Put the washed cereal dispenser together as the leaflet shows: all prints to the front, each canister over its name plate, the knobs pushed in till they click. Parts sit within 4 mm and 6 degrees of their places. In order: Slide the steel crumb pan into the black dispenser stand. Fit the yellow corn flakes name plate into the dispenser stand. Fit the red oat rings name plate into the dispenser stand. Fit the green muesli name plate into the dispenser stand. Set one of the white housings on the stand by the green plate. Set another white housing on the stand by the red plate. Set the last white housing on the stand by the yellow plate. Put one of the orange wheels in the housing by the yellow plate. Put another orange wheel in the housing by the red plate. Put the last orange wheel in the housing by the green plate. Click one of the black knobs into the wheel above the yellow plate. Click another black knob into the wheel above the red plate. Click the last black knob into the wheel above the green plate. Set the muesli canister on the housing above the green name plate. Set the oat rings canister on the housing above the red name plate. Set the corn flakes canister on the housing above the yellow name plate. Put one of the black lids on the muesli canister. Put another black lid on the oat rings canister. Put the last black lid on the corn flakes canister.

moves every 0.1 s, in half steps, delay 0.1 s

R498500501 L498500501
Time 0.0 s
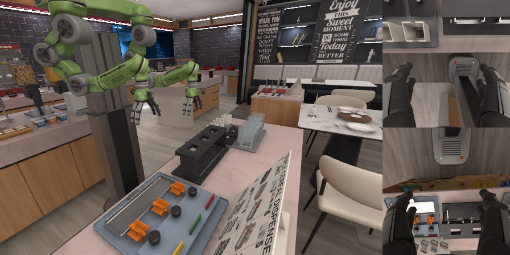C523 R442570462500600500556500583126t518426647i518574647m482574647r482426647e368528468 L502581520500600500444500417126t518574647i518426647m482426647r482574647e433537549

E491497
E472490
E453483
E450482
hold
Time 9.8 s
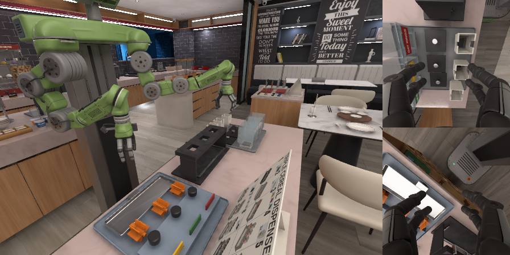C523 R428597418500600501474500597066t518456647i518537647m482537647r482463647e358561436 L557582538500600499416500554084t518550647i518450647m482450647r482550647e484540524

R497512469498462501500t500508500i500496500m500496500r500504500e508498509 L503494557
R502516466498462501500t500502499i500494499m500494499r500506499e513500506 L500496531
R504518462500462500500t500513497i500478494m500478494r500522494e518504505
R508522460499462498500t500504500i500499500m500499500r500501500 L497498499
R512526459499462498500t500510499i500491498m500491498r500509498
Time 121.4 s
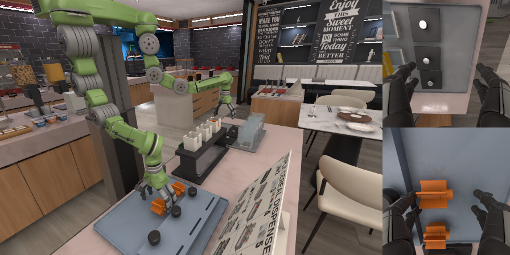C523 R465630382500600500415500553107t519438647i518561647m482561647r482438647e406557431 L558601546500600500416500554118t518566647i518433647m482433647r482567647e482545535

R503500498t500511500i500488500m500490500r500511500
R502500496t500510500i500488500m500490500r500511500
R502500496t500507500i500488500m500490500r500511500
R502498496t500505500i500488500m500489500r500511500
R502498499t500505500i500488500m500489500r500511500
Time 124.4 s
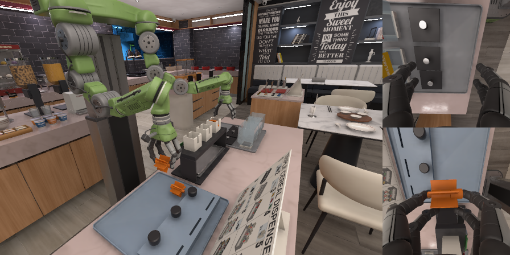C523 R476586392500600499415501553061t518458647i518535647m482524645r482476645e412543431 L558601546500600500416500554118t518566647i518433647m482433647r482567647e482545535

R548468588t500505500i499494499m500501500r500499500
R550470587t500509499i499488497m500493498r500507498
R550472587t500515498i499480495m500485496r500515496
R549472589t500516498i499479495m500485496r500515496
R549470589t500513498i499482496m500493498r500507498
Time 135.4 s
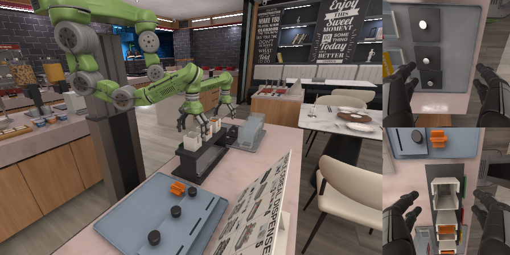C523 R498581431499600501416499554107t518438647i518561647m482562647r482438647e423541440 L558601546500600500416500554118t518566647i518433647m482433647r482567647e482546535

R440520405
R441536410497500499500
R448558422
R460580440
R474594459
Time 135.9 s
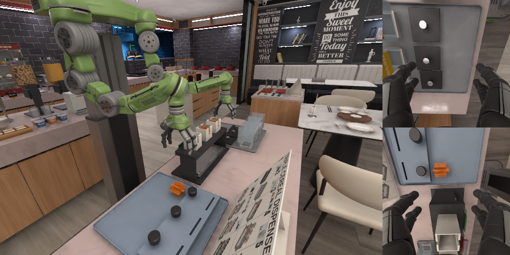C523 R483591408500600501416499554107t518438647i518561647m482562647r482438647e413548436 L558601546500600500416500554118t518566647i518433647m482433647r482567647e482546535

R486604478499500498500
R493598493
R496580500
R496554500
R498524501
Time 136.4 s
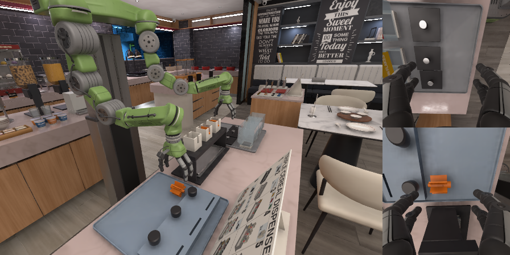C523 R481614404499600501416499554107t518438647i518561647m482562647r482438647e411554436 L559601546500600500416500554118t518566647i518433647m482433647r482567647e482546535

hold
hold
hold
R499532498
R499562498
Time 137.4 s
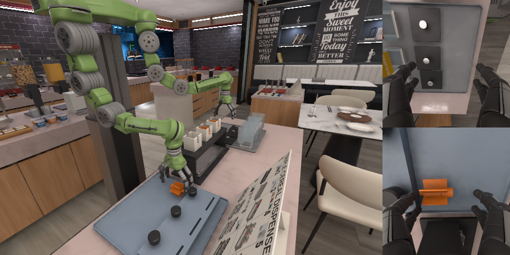C523 R480627404500600500415500553107t518438647i518561647m482562647r482438647e410557436 L559601546500600500416500554118t518566647i518433647m482433647r482567647e482546535

R494514502
hold
hold
R499500498
hold
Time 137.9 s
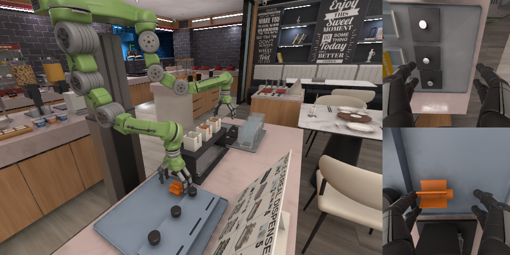C523 R479629405500600500415500553107t518438647i518561647m482562647r482438647e409557437 L559601546500600500416500554118t518566647i518433647m482433647r482567647e482546535

Rt500502500i500497500m500497500r500502500
R500498500t500507500i500492500m500491500r500507500
R502498499t500511500i500488500m500488500r500511500
R502500496t500510500i500488500m500488500r500511500
R502500496t500507500i500488500m500488500r500511500
R502498496t500505500i500488500m500488500r500511500
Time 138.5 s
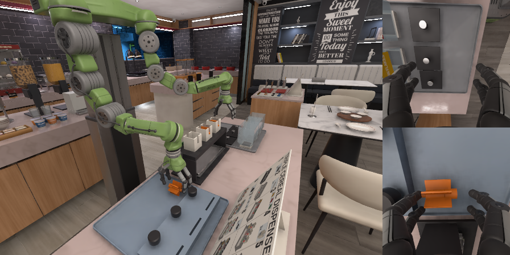C523 R480630405500600500415500553084t518449647i518549647m482549647r482449647e410557436 L558601546500600500416500554118t518566647i518433647m482433647r482567647e482546535

R502498496t500505500i500488500m500488500r500511500
Rt500507500i500495500m500495500r500511500
R501500497t500508500i500495500m500495500r500505500
R502500496t500509500r500505500
R504498495t500505500
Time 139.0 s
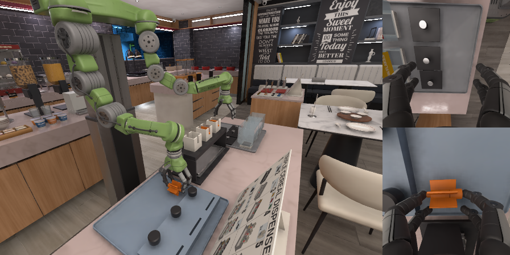C523 R481630404500600500415500553064t518458647i518538647m482537647r482463647e411557435 L558601546500600500416500554118t518566647i518433647m482433647r482567647e482546535

R502498496t500511498i500481496m500483496r500518496
R502500496t500523495i500462488m500466489r500535488
R503500498t500530492i500454482m500460484r500540483
R503500498t500524494i500463488m500480492r500520492
R502500496t500516497i500474494m500505504r500494504
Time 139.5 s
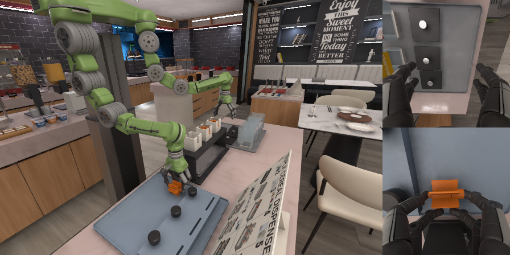C523 R482629403500600500415500553058t518461646i518535646m482506637r482495637e413557435 L558601546500600500416500554118t518566647i518433647m482433647r482567647e482546535

R504500495t500510499i500481497m500514507r500486507
Rt500506499i500486498m500517506r500483506
Rt500504500i500490499m500516504r500484504
Rt500502500i500493499m500512502r500488503
Rt500501500i500495500m500509502r500491502
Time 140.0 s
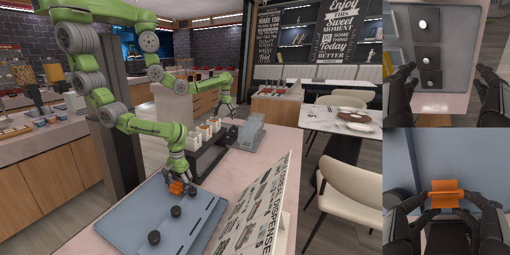C523 R483629403500600500415500553060t518460646i518536646m482524645r482477644e414556434 L558601546500600500416500554118t518566647i518433647m482433647r482567647e482546535

R497492499i500496500m500507501r500493501
R497456499t500505500i500491499m500500499r500500499
R499414498t500509499i500486497m500492498r500508498
R498394501t500515498i500478495m500484496r500516496
R498390504t500516498i500477495m500486497r500515497
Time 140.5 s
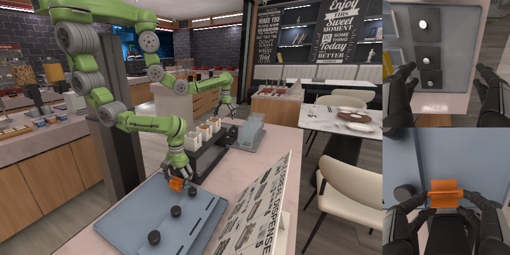C523 R483617402501600499415501553060t518459647i518535646m482526645r482475645e412554435 L559601546500600500416500554118t518566647i518433647m482433647r482567647e482546535

R503392512t500513498i500481496m500494499r500506499
R511394521t500509499i500487498m500505502r500495502
R518402536t500506500i500491499m500510503r500489503
R524410549t500504500i500494500m500512503r500488503
R531422563t500503500i500496500m500510502r500490502
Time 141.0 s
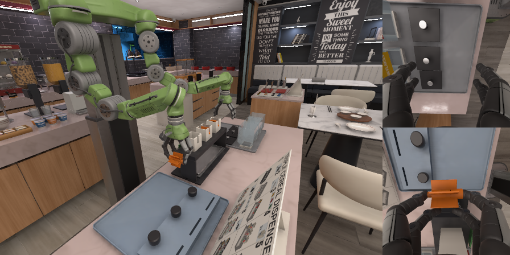C523 R486592407501600499415501553060t518459647i518535646m482521644r482480644e415548435 L558601546500600500416500554118t518566647i518433647m482433647r482567647e482546535

R536430572t500502500i500497500m500508501r500493501
R539438580t500505500i500493499m500501500r500499500
R541446583t500508499i500487498m500494499r500506499
R542454585t500513498i500480496m500486497r500513497
R540466581t500514497i500480495m500487496r500513496
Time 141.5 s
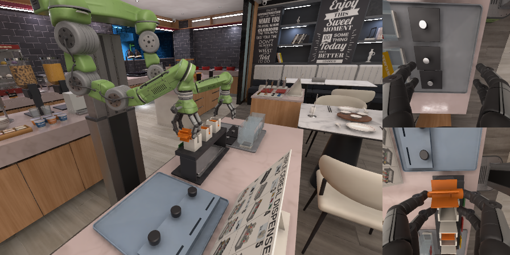C523 R496575427500600499415501553061t518459647i518536647m482529646r482472646e424538439 L558601546500600500416500554118t518566647i518433647m482433647r482567647e482546535

R526500557t500511498i500484496m500495498r500505498
R512530530t500507499i500488498m500505501r500495501
R502528511t500505500i500492499m500510503r500490503
Rt500503500i500495499m500511503r500489503
Rt500502500i500496500m500509502r500491502
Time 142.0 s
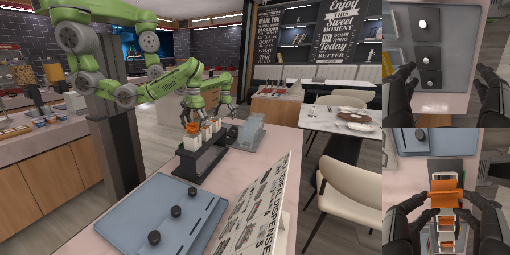C523 R503576440500600499415500553060t518459646i518535647m482523644r482477644e429538443 L559601546500600500416500554118t518566647i518433647m482433647r482567647e482546535

Rt500504500i500495499m500503500r500497500
Rt500506500i500492499m500510501r500491501
R497500499m500519501r500481501
Rm500519501r500481501
Rr500486500
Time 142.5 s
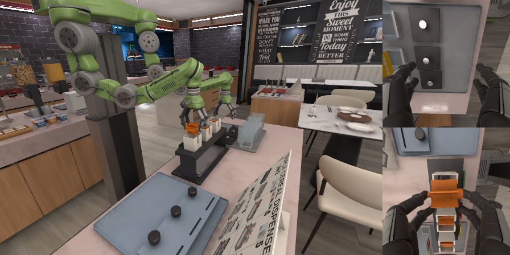C523 R502576440500600500415500553061t518459647i518536647m482542647r482459647e429539443 L558601546500600500416500554118t518566647i518433647m482433647r482567647e482546535

Rt500505499
hold
hold
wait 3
R496500500501502502500
R493500500503502505500
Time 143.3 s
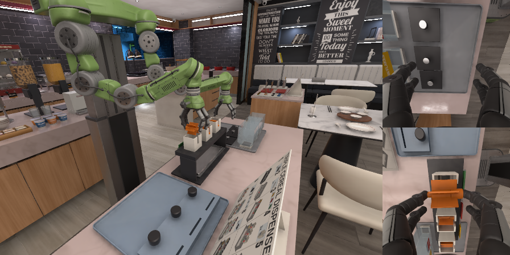C523 R502576440500600500415500553061t518459646i518536647m482550647r482449647e429538443 L558601546500600500416500554118t518566647i518433647m482433647r482567647e482546535

R494502499504502507500
R496508500
R497510499
R497510499e500504500
R497510499e499502498
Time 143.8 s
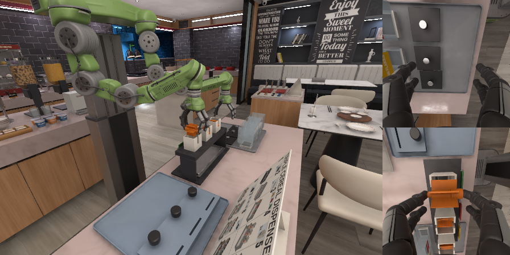C523 R502578440496600502416496554061t518459646i518536647m482550647r482449647e430538443 L559601546500600500416500554118t518566647i518433647m482433647r482567647e482546535

R496510500e499504498
R496510500e498504501
R497510499
R497510499
R497510499
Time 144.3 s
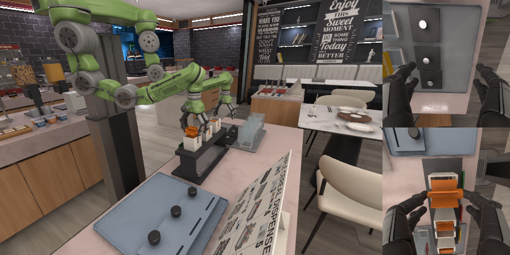C523 R502581440496600502416496554061t518459646i518536647m482550647r482449647e429539443 L558601546500600500416500554118t518566647i518433647m482433647r482567647e482546535

R497510499
R497510499
R497508499
R497508499
R497510499
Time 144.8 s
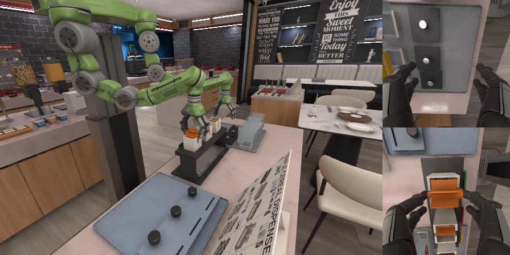C523 R502584440497600502416496554061t518459646i518536647m482550647r482449647e429541443 L558601546500600500416500554118t518566647i518433647m482433647r482567647e482546535

R497510499
R497510499
R497510499
R497510499
R496510498
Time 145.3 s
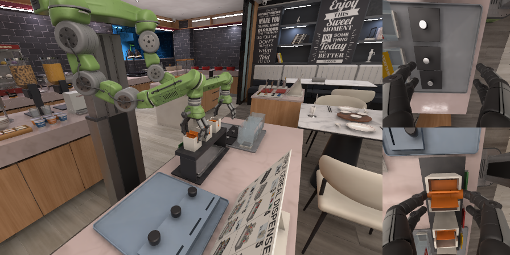C523 R502587440497600502416496554061t518459646i518536647m482550647r482449647e429542443 L558601546500600500416500554118t518566647i518433647m482433647r482567647e482546535

R496510498
R497510499
R496510500
R496510500
R497510499
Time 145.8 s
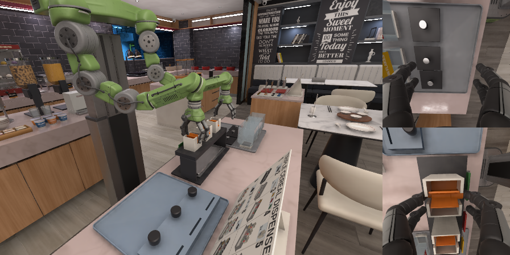C523 R502590440496600502416496554061t518459646i518536647m482550647r482449647e428544443 L558601546500600500416500554118t518566647i518433647m482433647r482567647e482546535

R499510498
R497508499
hold
R496504500
hold
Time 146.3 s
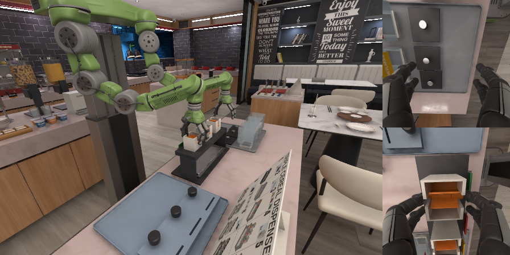C523 R502592440497600502416496554061t518459646i518536647m482550647r482449647e428545443 L558601546500600500416500554118t518566647i518433647m482433647r482567647e482546535

R497504499
Rt500504500i500494500
Rt500501500i500498500
Rt500499500i500501500
Rt500498500i500501500m500502500r500498500
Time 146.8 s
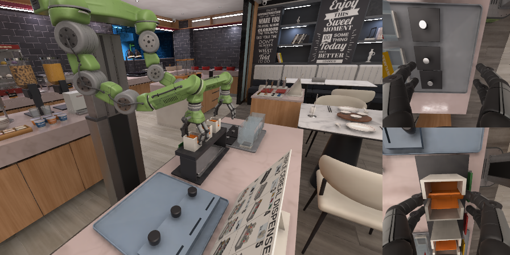C523 R502592440497600502416496554062t518458646i518536647m482550647r482449647e428545443 L558601546500600500416500554118t518566647i518433647m482433647r482567647e482546535

Rt500498500i500502500m500503500r500497500
Rt500497500i500502500m500504500r500496500
Rt500497500i500504500
Rt500496500i500504500m500501500r500499500
Rt500496500i500509500m500499500r500501500
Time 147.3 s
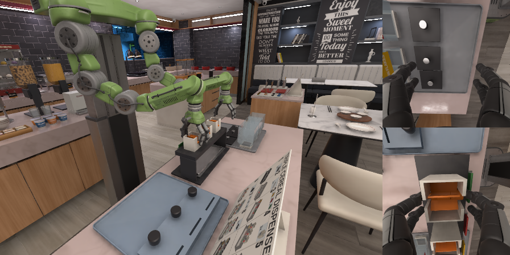C523 R502593440497600502416496554071t518454646i518541647m482554647r482446647e428545443 L558601546500600500416500554118t518566647i518433647m482433647r482567647e482546535

Ri500508500m500498499r500502499
R497496499m500497499r500503499
R497486499i500503500m500496500r500504500
R495468496
R494436487500504500500m500498500
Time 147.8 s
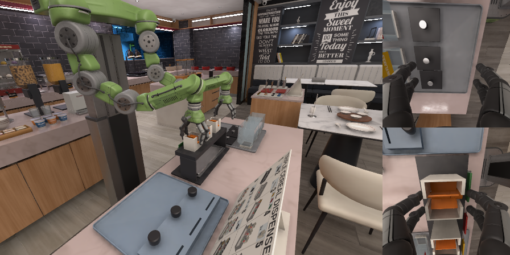C523 R502591440497600502416496554081t518451646i518548647m482550647r482449646e428545443 L559601546500600500416500554118t518566647i518433647m482433647r482567647e482546535

R492418479500508500500r500501500
R491444486500506500500e504460495 Le503502501
hold
hold
R499500498
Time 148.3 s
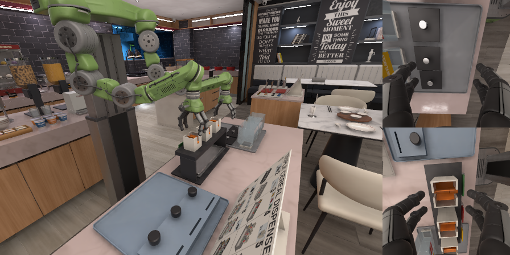C523 R501578437497600502418497558082t518451646i518549647m482549647r482451647e428537442 L558601546500600500416500554118t518566647i518433647m482433647r482567647e482546535

hold
Rm500499500
R488492474500510500500t500506500i500494500m500494500r500506500
R477484437500524500500t500511500i500488500m500488500r500512500
R469492410499534498500t500501500i500499500m500498500r500501500
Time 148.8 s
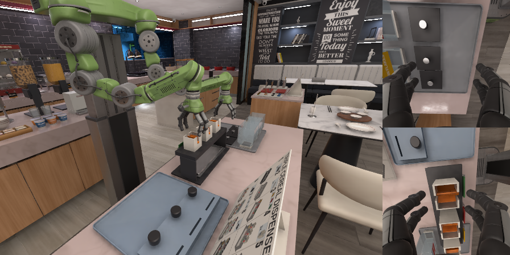C523 R500578433497600502421496562076t518454646i518546647m482546647r482454647e428537441 L559601546500600500416500554118t518566647i518433647m482433647r482567647e482546535

R467514400499536498500t500510499i500485498m500484498r500515498
R468530397498538501500t500502500i500497500m500497500r500503500
R469534402498538501500t500505500i500496500m500497500r500504500
R469534402497538499500t500510499i500487498m500488498r500513498
R469534402497538499500t500501500i500501500m500501500r500500501
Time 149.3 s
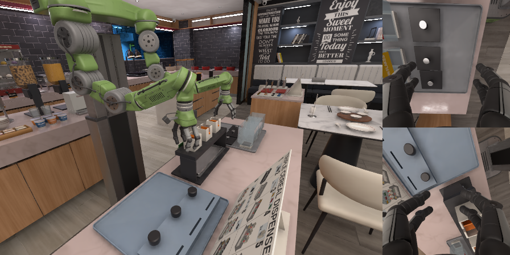C523 R492583407498600503447497585058t518462646i518536646m482536646r482463646e424540433 L558601546500600500416500554118t518566647i518433647m482433647r482567647e482546535

R467534400497538499500r500498500
R467534400497538499500i500507501r500493501
R467534400497538499500
R469534399497538499500
R469534399497538499500
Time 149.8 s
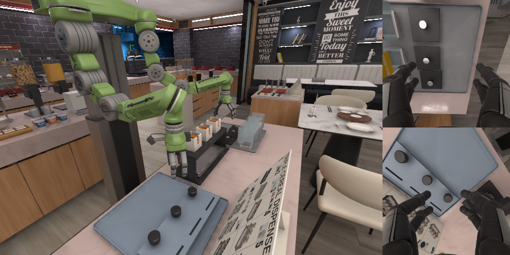C523 R483594377499600502484498599058t518463646i518536646m482536646r482463647e423545421 L558601546500600500416500554118t518566647i518433647m482433647r482567647e482546535

R469534402496538498500
R469534402496538498500
R469534402497538499500
R470538403497536499500
R470546408496534498500
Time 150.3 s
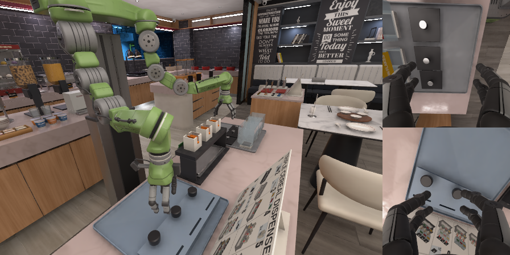C523 R475604350499600502519499598058t518463646i518536646m482537646r482463647e424543406 L558601546500600500416500554118t518566647i518433647m482433647r482567647e482546535

R478554431496526498500
R489558464497514499500
R495544489497506499500
hold
hold
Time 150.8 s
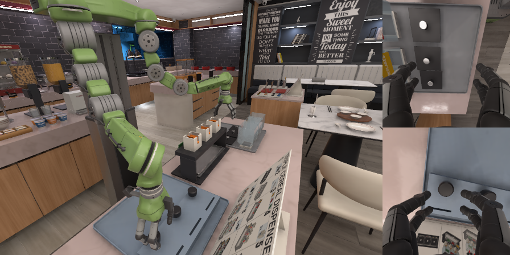C523 R472616340500600501532499595058t518463646i518536646m482537646r482463647e425540399 L558601545500600500416500554118t518566647i518433647m482433647r482567647e482546535

hold
hold
R498500501
hold
R499502503
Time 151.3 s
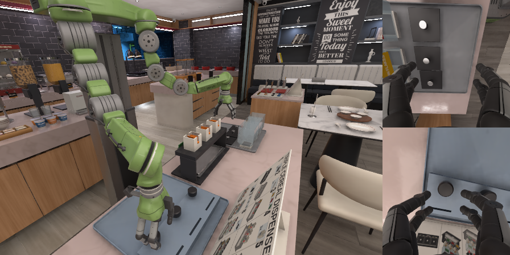C523 R473616340500600500532500595058t518463646i518536646m482537646r482463647e425540400 L558601546500600500416500554118t518566647i518433647m482433647r482567647e482546535

hold
hold
R498500501r500501500
R497514499t500506500i500494500m500494500r500506500
R497528499500498500500t500511500i500488500m500489500r500512500
R497534499t500512500i500488500m500488500r500512500
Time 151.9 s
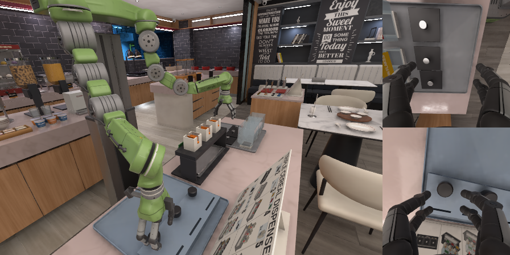C523 R473617340500600500532500595056t518464646i518536646m482536646r482464647e425540400 L558601546500600500416500554118t518566647i518433647m482433647r482567647e482546535

R497534499t500504500i500497500m500496500r500504500
R497520499t500508498i500487497m500487497r500513497
R497506499t500520493i500471488m500472489r500529488
Rt500531486i500457477m500458478r500542477
Rt500532485i500458477r500533480
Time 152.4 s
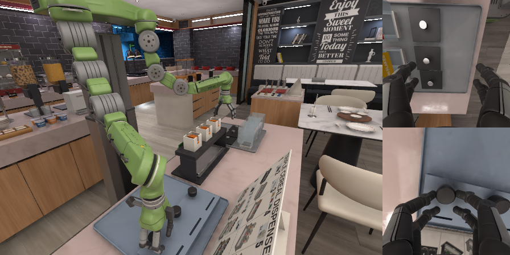C523 R473624340500600500531500595032t518476646i518523645m482509641r482492641e427539398 L558601546500600500416500554118t518566647i518433647m482433647r482567647e482546535

Rt500530488i500461481m500481491r500518491
Rt500525491i500466485m500487495r500513495
Rt500521492i500470488m500491497r500509497
Rt500517494i500474490m500495498r500505498
Rt500514496i500479494m500499500r500501500
Rt500511497i500483495m500503501r500497501
Rt500509497i500486496m500505502r500495502
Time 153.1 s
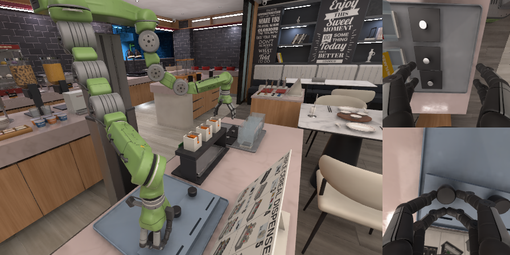C523 R473624340500600500531500595032t518476646i518524646m482507641r482494641e427539398 L558601546500600500416500554118t518566647i518433647m482433647r482567647e482546535

R497496502t500508498i500488497m500507503r500494503
Rt500507499i500490498m500507503r500494503
hold
Rt500507498r500497501
Rt500506498i500491498m500502500r500497500
R498474501t500513496i500481494m500492497r500507497
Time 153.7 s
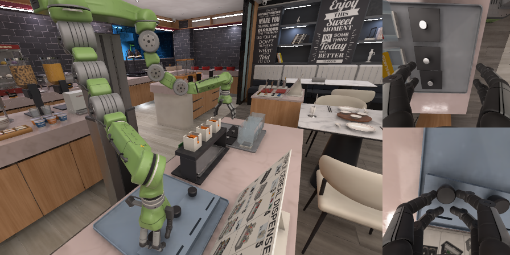C523 R473624340500600500531500595033t518476647i518525647m482515645r482486644e426539398 L558601546500600500416500554118t518566647i518433647m482433647r482567647e482546535

R498430501t500524490i500465485m500477488r500523488
R498398501t500534483i500453473m500465478r500535478
R497390502t500534482m500473482r500527482
R497390507500500500500t500535482i500452471m500474483r500526483
R497390514499500498500
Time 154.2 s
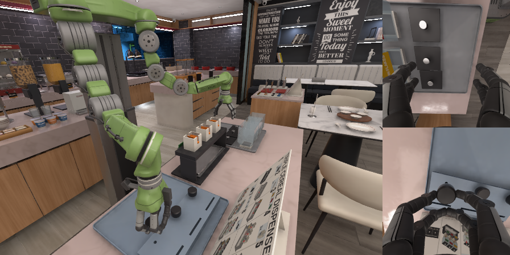C523 R472603340501600499531501595031t518478646i518524646m482505640r482496640e424540402 L558601546500600500416500554118t518566647i518433647m482433647r482567647e482546535

R497400533497500495500i500452472
R499414558495500489500
R497438582493500485500
R495462600488500481500
R494484610487500480500
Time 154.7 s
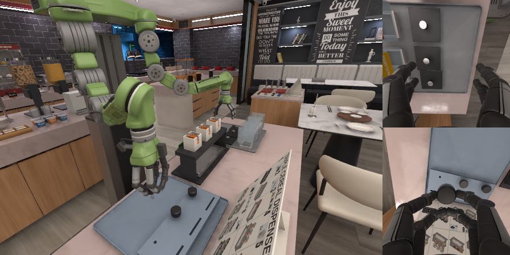C523 R472581354511599492531504595031t518478646i518524646m482505640r482496640e416546416 L558601546500600500416500554118t518566647i518433647m482433647r482567647e482546535

R496500614489500479500
R497506611489498479500
R495510612488498477500
R494508610488500477500
R494508610488500477500
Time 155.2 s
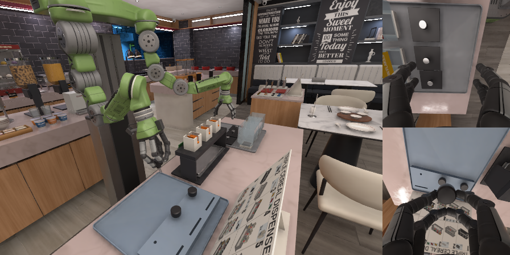C523 R472580380529594481532509594031t518478646i518524646m482505640r482496640e401556436 L558601546500600500416500554118t518566647i518433647m482433647r482567647e482546535

R497508611486500478500
R497508611485500476500
R498508610487498475500
R502508608487498475500
R505508608487498475500
